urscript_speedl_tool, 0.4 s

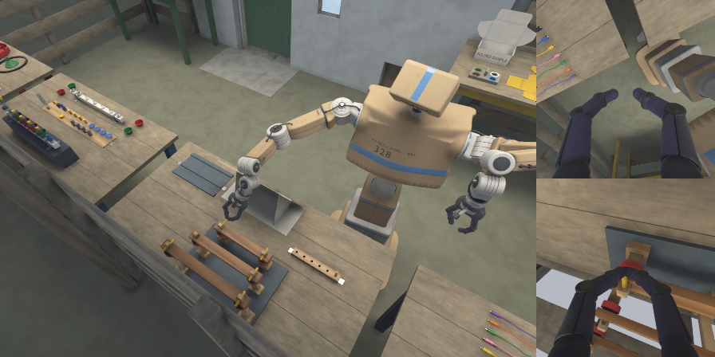R -228 1202 716, -47 86 -19, 78 31 -54, 0, tips 0 -7 146, 0 5 147. L 644 996 540, 3 100 -4, -52 5 85, 20, tips 0 19 146, 0 -18 147. Base. Camera 2200, -3 79 61, 100 4 0

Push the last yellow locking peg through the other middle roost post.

speedl(in_tool([-0.026, 0.000, 0.012, 0.00, 0.00, 0.00]), a=5) # right
rq_move(255) # right
set_thumb([0.000, 0.009, -0.004]) # right
set_index([0.000, -0.013, -0.007]) # right
speedl(in_tool([0.000, 0.000, 0.000, 0.00, 0.00, 0.00]), a=5) # left
rq_move(213) # left
set_thumb([0.000, 0.000, 0.000]) # left
set_index([0.000, 0.000, 0.000]) # left
set_base([0.000, 0.000, 0.000])
